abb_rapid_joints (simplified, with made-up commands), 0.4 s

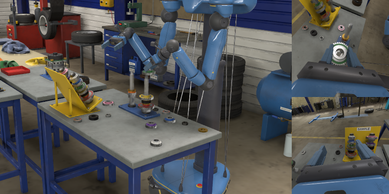R joints 49 3 141 61 -92 148, 460 -357 393, 91 28 -31, 30 -95 0, 94. L joints -20 4 139 40 -106 148, 386 -40 306, 18 -72 -67, -97 -24 0, 43. Torso joints 704. Base. Camera 1770 1694 815, -59 -75 -30, -79 62 1
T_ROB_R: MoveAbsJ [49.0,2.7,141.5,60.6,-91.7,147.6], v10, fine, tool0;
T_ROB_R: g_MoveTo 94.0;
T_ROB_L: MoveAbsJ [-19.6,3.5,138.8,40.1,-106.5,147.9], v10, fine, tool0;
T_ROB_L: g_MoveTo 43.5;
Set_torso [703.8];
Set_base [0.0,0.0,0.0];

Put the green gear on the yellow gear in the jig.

T_ROB_R: MoveAbsJ [49.1,2.7,141.5,60.6,-91.7,147.5], v10, fine, tool0;
T_ROB_L: MoveAbsJ [-24.9,3.5,137.5,35.5,-102.9,150.5], v80, fine, tool0;
T_ROB_L: g_MoveTo 33.6;
Set_base [-0.1,0.0,0.0];
